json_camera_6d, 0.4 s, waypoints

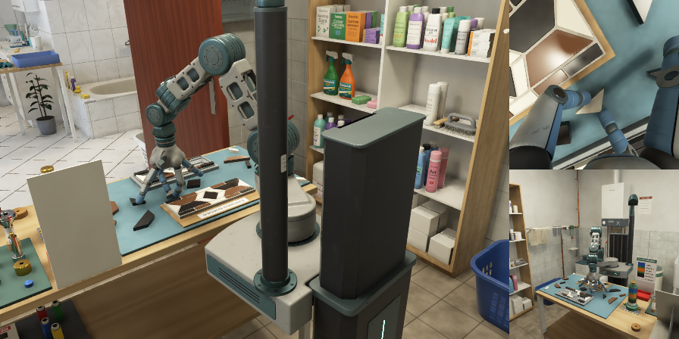R -269 66 1388, 3 91 42, -73 -27 63, 23, tips 0 -20 157, 120 0 141, 0 22 157, -122 0 140. Base. Camera 1510, -3 -91 -42
{"arm": {"position": [-0.269, 0.066, 1.388], "rotation": [-0.682, 0.329, -0.653, -0.730, -0.265, 0.630], "gripper": 0.023, "thumb": [0.000, -0.020, 0.157], "index": [0.120, 0.000, 0.141], "middle": [0.000, 0.022, 0.157], "ring": [-0.122, 0.000, 0.140]}, "base": [0.000, 0.000, 0.000]}

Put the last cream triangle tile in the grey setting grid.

{"arm": {"position": [-0.268, 0.047, 1.383], "rotation": [-0.666, 0.334, -0.667, -0.745, -0.259, 0.615], "gripper": 0.008, "thumb": [0.000, -0.017, 0.156], "index": [0.117, 0.000, 0.144], "middle": [0.000, 0.019, 0.156], "ring": [-0.120, 0.000, 0.142]}, "base": [0.000, 0.000, 0.000]}
